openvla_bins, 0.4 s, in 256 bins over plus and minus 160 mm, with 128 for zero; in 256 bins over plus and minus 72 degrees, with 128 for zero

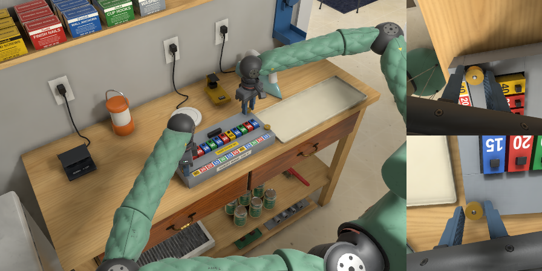R 185 -109 1482, 4 70 72, -75 49 -44, 31. L -62 119 1277, 3 70 72, -17 -70 69, 31. Base. Camera 1066, -3 -69 -72

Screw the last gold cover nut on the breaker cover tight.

129 128 128 126 69 68 72 128 128 128 125 70 68 72 128 128 128
